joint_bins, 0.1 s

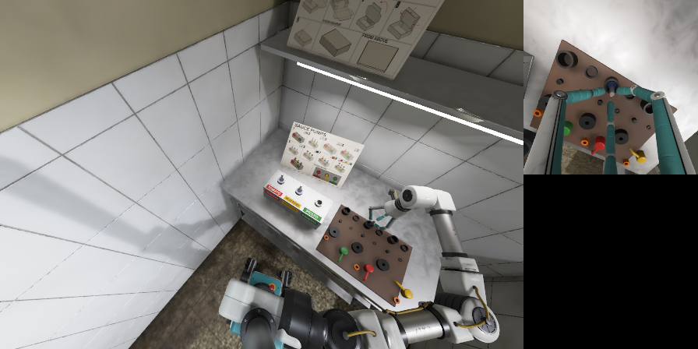R joints 84 71 -74 83 -94 97 -60, 533 -456 100, -1 0 -100, -32 -95 0, 26, tips 0 -20 199, 17 10 200, -17 9 200. Torso joints 334. Base. Camera 85 10 996, 51 17 -84, 31 -95 -1

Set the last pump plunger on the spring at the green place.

127 128 128 128 128 127 128 38 128 128 128 128 128 128 128 128 128 128 128 128 128
